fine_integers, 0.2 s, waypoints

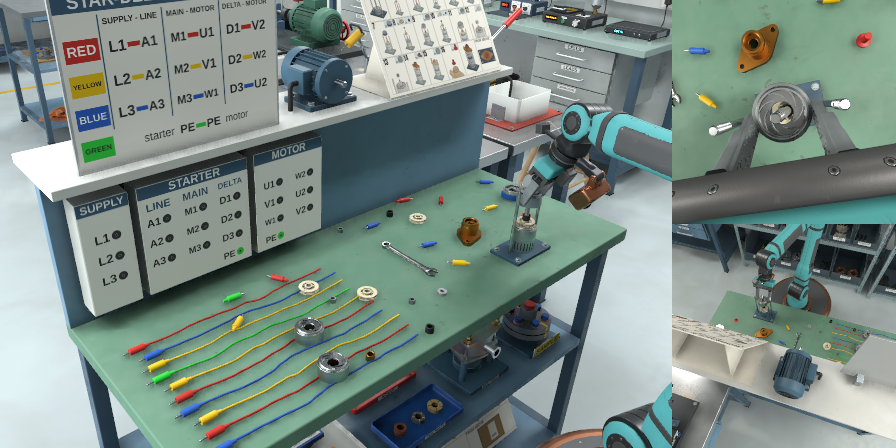R 490 -77 154, 42 3 -91, 6 -100 0, 57. Base. Camera -304 1097 811, 70 -53 -48, -60 -80 2
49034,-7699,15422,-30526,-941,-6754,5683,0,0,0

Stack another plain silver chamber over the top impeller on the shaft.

48931,-7674,11817,-30535,-942,-6759,5083,5,2,0
